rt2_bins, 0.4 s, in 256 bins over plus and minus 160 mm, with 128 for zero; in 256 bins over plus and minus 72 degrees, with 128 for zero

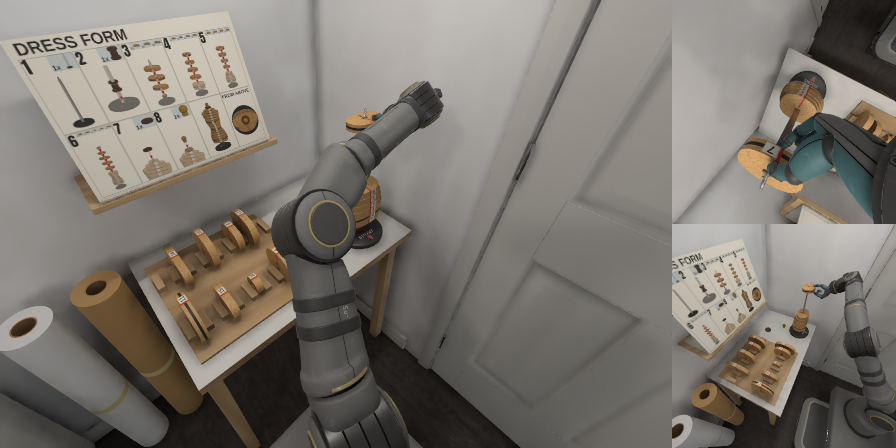R 442 -479 381, 91 -41 -5, -5 3 -100, 11, tips 12 24 104, 13 57 105, 5 37 53. Base. Camera -2 99 716, 52 -52 -67, -71 -71 0

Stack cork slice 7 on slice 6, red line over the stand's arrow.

0 128 127 67 128 128 128 196 128 123 128 128 131 128 128 128 133 128 128 128
